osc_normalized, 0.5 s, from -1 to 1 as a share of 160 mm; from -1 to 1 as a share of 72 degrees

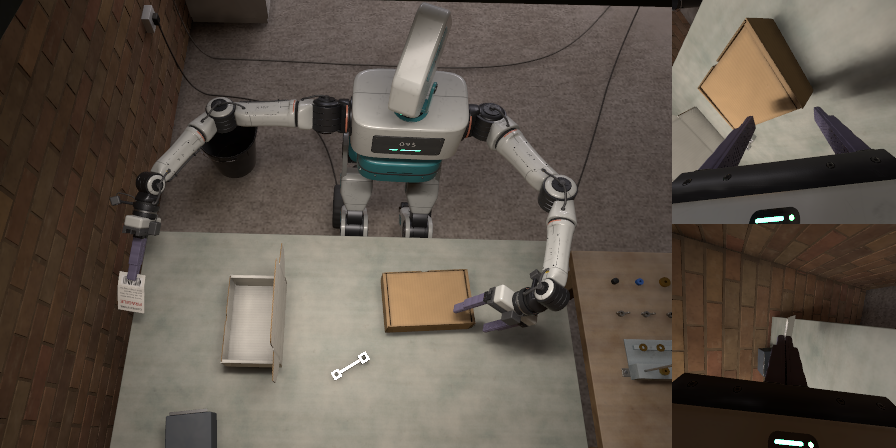R 551 -748 154, 90 -16 -41, -41 5 -91, 0. L 616 192 120, 5 -50 -86, 34 82 -46, 100. Base. Camera 941 -176 1518, -39 -1 -92, -5 100 1

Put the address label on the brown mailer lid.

[0.027, 0.522, 0.434, 0.010, -0.012, 0.005, 1.00, 0.000, 0.000, 0.000, 0.000, 0.000, 0.000, -0.57, -0.002, -0.001, 0.000]
